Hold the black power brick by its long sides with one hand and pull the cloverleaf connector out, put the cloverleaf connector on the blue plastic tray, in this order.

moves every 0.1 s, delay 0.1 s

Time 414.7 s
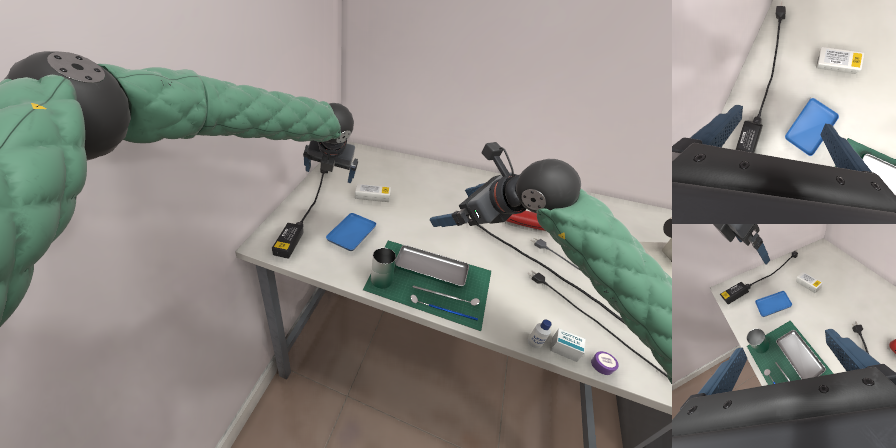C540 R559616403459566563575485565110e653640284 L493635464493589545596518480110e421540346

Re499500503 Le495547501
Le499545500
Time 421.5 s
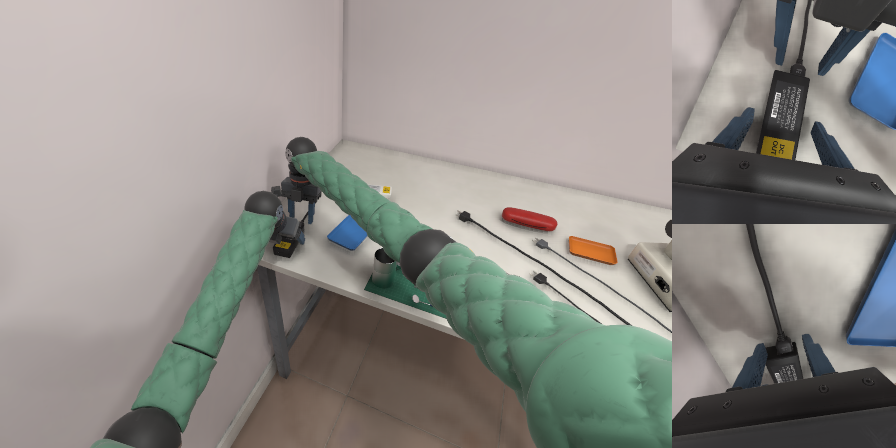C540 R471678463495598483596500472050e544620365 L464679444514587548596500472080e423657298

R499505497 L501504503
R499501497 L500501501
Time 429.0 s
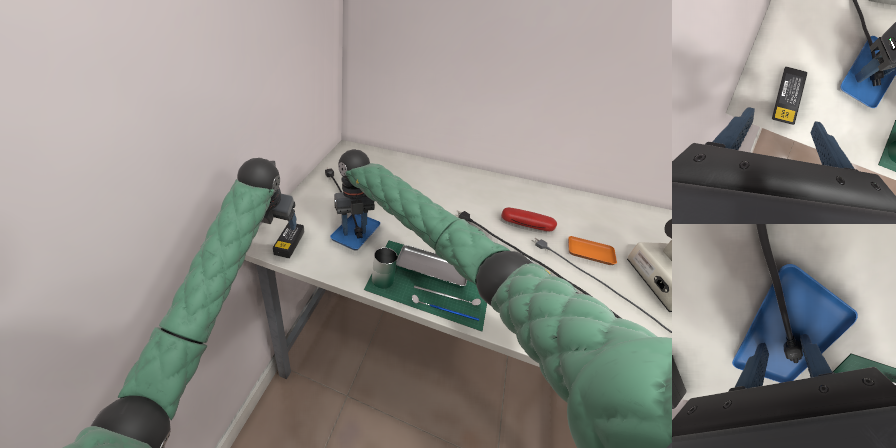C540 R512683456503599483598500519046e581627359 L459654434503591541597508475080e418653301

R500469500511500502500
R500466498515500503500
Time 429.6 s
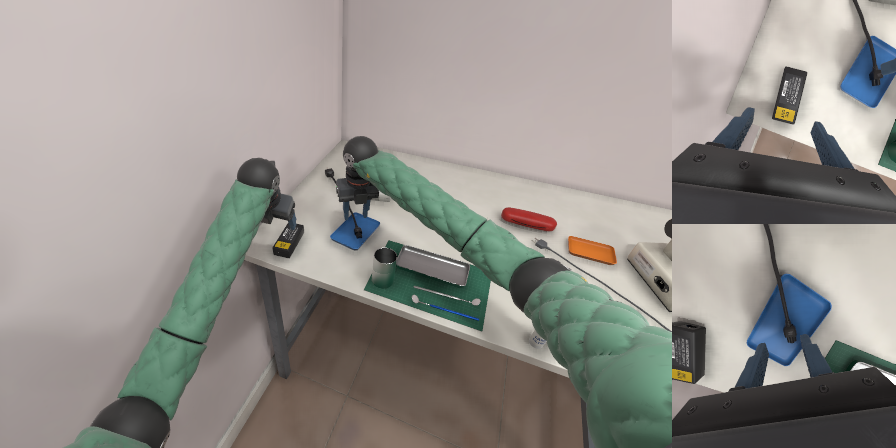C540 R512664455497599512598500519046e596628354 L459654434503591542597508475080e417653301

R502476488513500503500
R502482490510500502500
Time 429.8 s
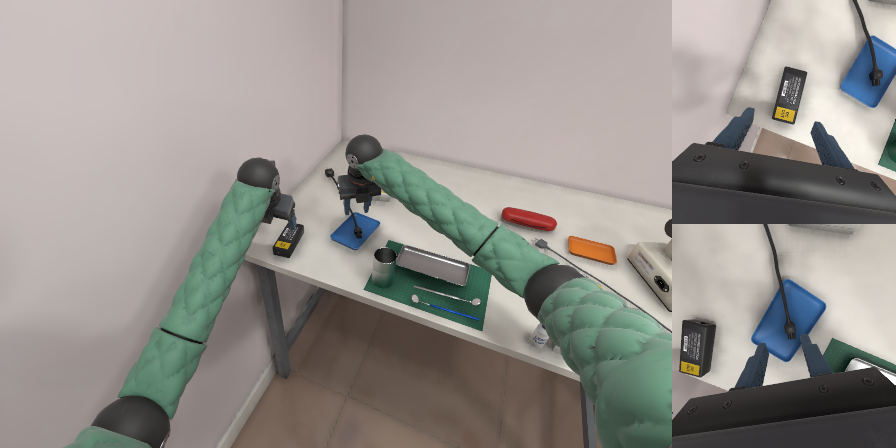C540 R512658453495597524598500519046e602629351 L459654434504591541596508475080e417653301

R500491494
R499497497
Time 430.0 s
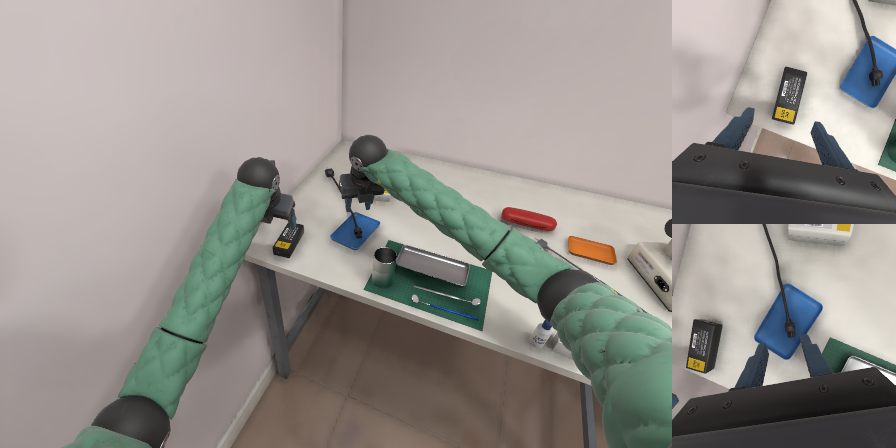C540 R513654451494595532598500519046e607629349 L459654434504591541596508475080e417653302

R499498499500500500500
R499498499
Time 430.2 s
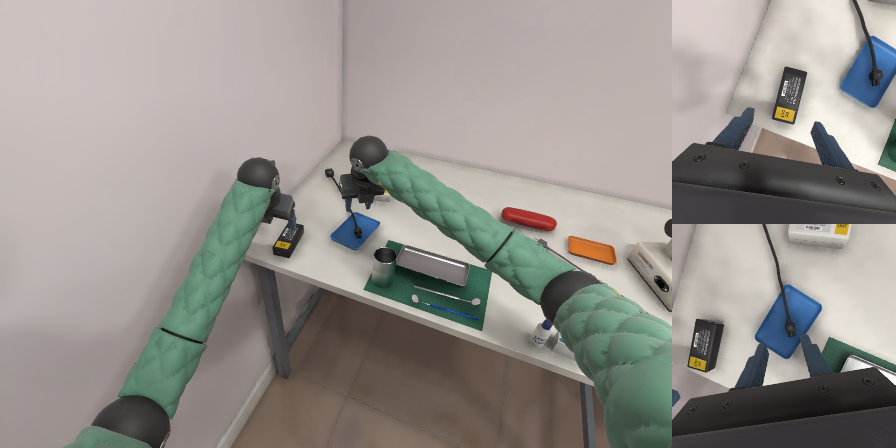C540 R513654451493594533598500519046e607629348 L459654434504591541596508475080e417653302

hold
hold
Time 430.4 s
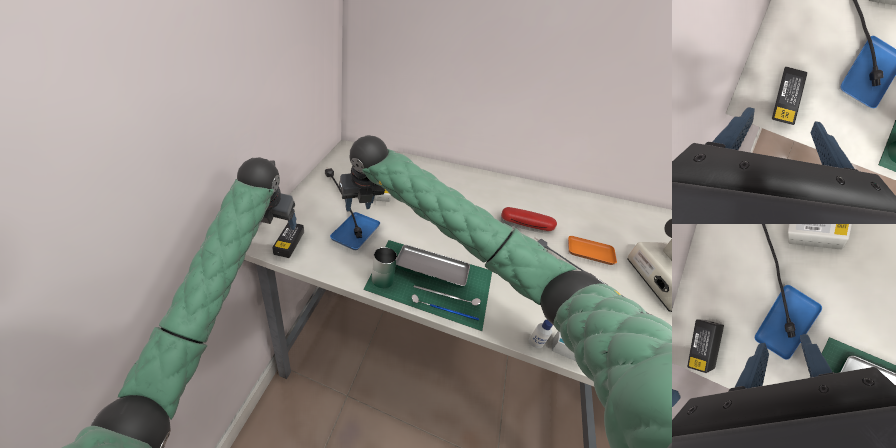C540 R513653451493594533598500519046e607629348 L459654434504591541596508475080e417653301

hold
hold
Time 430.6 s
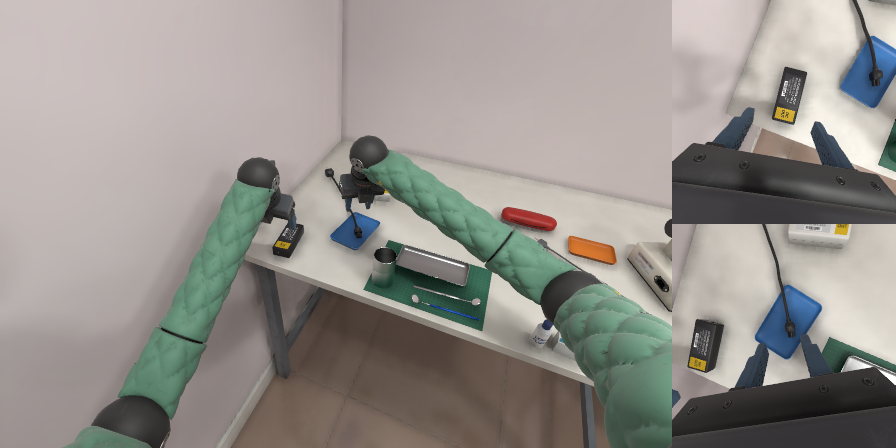C540 R513653450493594533598500519046e607629348 L459654434503591541596508475080e417653301

hold
hold
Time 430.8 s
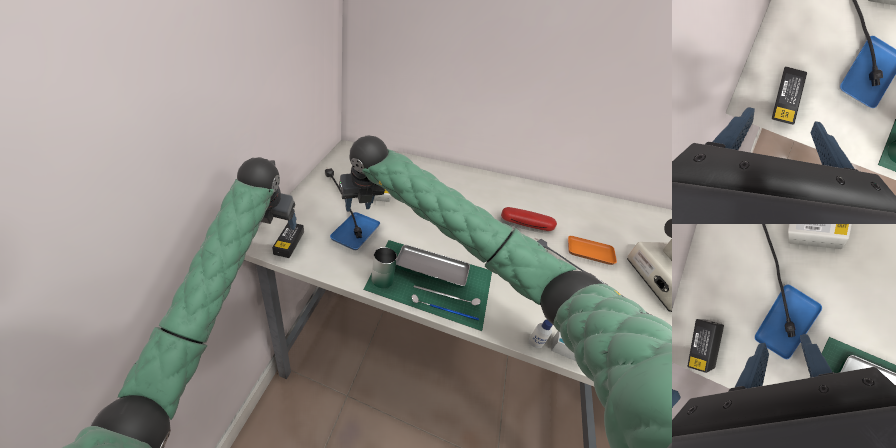C540 R513653450493594533598500519046e607629348 L459654434503591541596508475080e417653301

hold
hold
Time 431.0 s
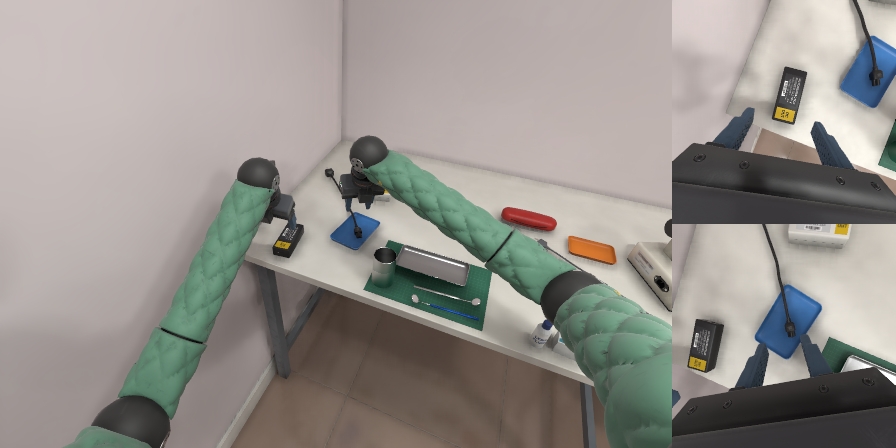C540 R513653450493594533598500519046e607629348 L459654434503591541596508475080e417653301

done
